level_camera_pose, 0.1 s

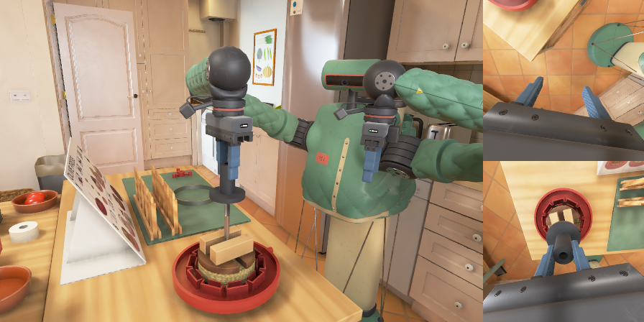R -25 200 606, 0 100 0, -58 0 82, 31. L 312 215 668, 0 100 0, 53 0 85, 76. Base. Camera 476, 1 28 96, 100 -2 0
R494550401500600500442500582031 L578554417500600500553500585076 B500500500

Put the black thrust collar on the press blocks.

R494551401500600500442500582000
